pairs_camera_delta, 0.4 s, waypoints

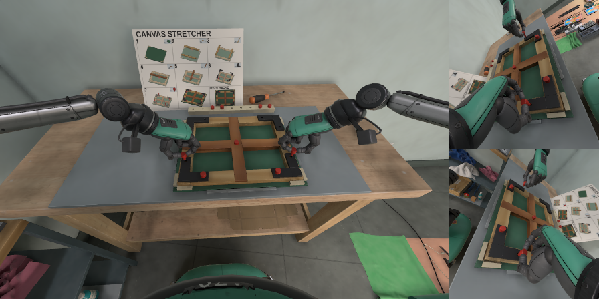R 205 6 514, -1 65 76, -96 -22 18, 4, tips 17 33 106, 18 59 109, 7 45 63, -10 43 56, -22 42 50. L -119 18 501, 0 65 76, -92 29 -26, 4, tips 18 -33 106, 19 -59 108, 6 -45 63, -10 -42 56, -22 -42 51. Base. Head -3 46. Camera 465, 0 -64 -76

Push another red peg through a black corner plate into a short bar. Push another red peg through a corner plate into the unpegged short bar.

R: position x=+0 y=+1 z=+2 rotation rx=-0.1 ry=-0.8 rz=+0.7 grip=-4 thumb thumb_x=+1 thumb_y=+9 thumb_z=-5 index index_x=+2 index_y=-11 index_z=-7 middle middle_x=+0 middle_y=-1 middle_z=+1 ring ring_x=-1 ring_y=+0 ring_z=+1 little little_x=+0 little_y=+0 little_z=+0 | L: position x=+1 y=+2 z=+3 rotation rx=+1.5 ry=+0.8 rz=-0.6 grip=-4 thumb thumb_x=+1 thumb_y=-9 thumb_z=-5 index index_x=+2 index_y=+11 index_z=-6 middle middle_x=+0 middle_y=+0 middle_z=+0 ring ring_x=+0 ring_y=+0 ring_z=+1 little little_x=+0 little_y=+0 little_z=+0 | base forward=+0 left=+0 turn_left=+0.0 | head pan=+0.1 tilt=-0.1
